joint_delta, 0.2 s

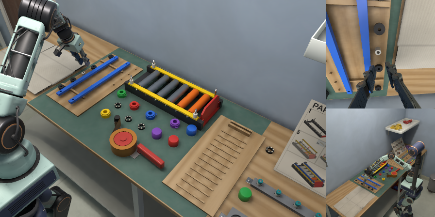R joints -18 51 27 83 -48 39 52, 599 360 86, 36 8 -93, -28 96 -2, 29. Torso joints 370. Base. Camera -100 -663 924, 57 42 -70, 61 -79 2

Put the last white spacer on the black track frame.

R541510543499511504390500 B500500500
